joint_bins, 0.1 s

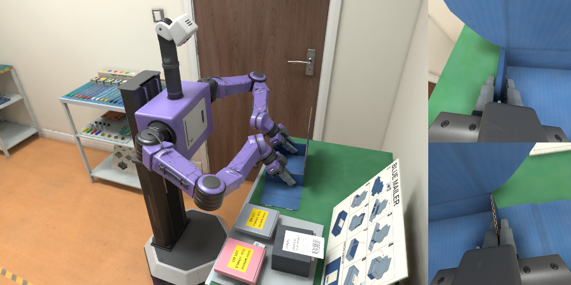R joints 78 25 88 110 -115 -98 115, 529 1 805, 67 5 -74, 8 -100 0, 7. L joints 79 58 86 133 -116 -107 111, 497 212 820, 69 22 -68, 7 -97 -24, 22. Torso joints 624. Base. Camera 673 -982 1641, -36 75 -55, 92 39 -7

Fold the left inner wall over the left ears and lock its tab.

128 128 128 128 128 128 128 0 128 128 127 127 127 129 128 40 128 128 128 128
